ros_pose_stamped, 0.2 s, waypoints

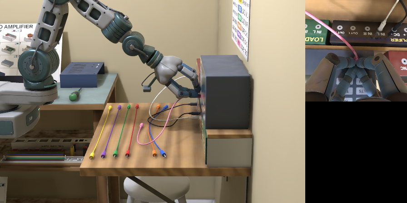R 751 -51 149, 78 2 -62, 41 73 55, 5, tips 0 -15 155, 13 0 155, 0 9 153, -8 0 152. Base. Camera 670 -1697 604, -4 96 -29, 100 3 -2
pose: {position: {x: 0.7505, y: -0.0514, z: 0.1491}, orientation: {x: 0.326, y: 0.839, z: 0.169, w: 0.401}}
gripper: {position: 0.0047}
thumb: {thumb_x: 0.0000, thumb_y: -0.0146, thumb_z: 0.1549}
index: {index_x: 0.0134, index_y: 0.0000, index_z: 0.1551}
middle: {middle_x: 0.0000, middle_y: 0.0091, middle_z: 0.1525}
ring: {ring_x: -0.0078, ring_y: 0.0000, ring_z: 0.1520}
base: {forward: 0.0000, left: 0.0000, turn_left: 0.000}

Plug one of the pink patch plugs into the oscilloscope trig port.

pose: {position: {x: 0.7534, y: -0.0515, z: 0.1492}, orientation: {x: 0.324, y: 0.834, z: 0.174, w: 0.412}}
gripper: {position: 0.0000}
thumb: {thumb_x: 0.0000, thumb_y: -0.0121, thumb_z: 0.1529}
index: {index_x: 0.0074, index_y: 0.0000, index_z: 0.1501}
middle: {middle_x: 0.0000, middle_y: 0.0087, middle_z: 0.1505}
ring: {ring_x: -0.0083, ring_y: 0.0000, ring_z: 0.1505}
base: {forward: 0.0001, left: 0.0000, turn_left: 0.000}
